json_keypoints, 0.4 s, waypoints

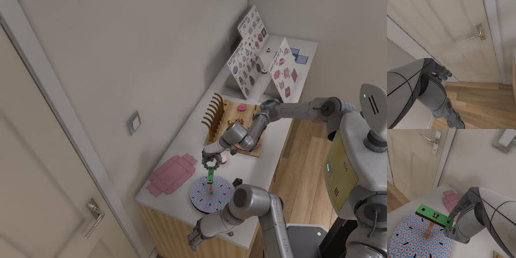R 592 -173 192, 1 19 -98, 100 -6 0, 10, tips 16 32 133, 17 68 135, 7 49 68, -11 46 61. L 569 250 414, 0 0 -100, -96 -29 0, 104, tips 9 10 133, 25 -112 135, 6 -113 135, -11 -113 131. Base. Camera 531 625 1310, 11 -68 -73, -99 -8 -7
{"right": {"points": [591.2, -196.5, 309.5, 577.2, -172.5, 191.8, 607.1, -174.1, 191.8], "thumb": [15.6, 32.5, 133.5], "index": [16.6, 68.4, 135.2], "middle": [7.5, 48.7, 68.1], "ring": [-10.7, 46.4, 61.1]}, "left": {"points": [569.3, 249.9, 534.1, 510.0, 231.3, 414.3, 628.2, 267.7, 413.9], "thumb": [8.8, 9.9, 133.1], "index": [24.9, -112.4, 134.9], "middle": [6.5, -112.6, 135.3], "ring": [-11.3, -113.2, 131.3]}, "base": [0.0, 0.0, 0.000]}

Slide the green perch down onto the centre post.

{"right": {"points": [590.7, -196.2, 306.6, 581.7, -172.4, 188.9, 601.7, -173.6, 188.8], "thumb": [16.7, 39.0, 131.8], "index": [17.9, 61.8, 133.3], "middle": [7.4, 48.9, 67.7], "ring": [-10.7, 46.5, 60.5]}, "left": {"points": [569.2, 249.9, 534.2, 509.8, 231.3, 414.4, 628.0, 267.7, 414.0]}, "base": [-0.2, 0.1, 0.000]}
